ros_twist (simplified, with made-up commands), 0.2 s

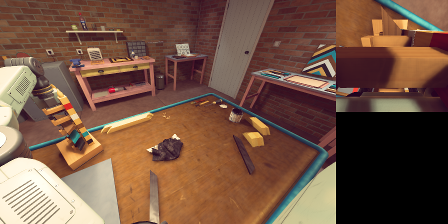R 851 206 224, 0 -1 -100, 41 -91 1, 36. Base. Head -29 36. Camera 233 -42 577, 71 -39 -58, -48 -88 0

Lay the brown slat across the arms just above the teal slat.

twist: {linear: {x: -0.001, y: 0.000, z: -0.005}, angular: {x: 0.00, y: 0.00, z: 0.00}}
gripper: {position: 0.046}
cmd_vel: {linear: {x: 0.000, y: 0.000}, angular: {z: 0.00}}
head: {pan: 0.00, tilt: 0.00}
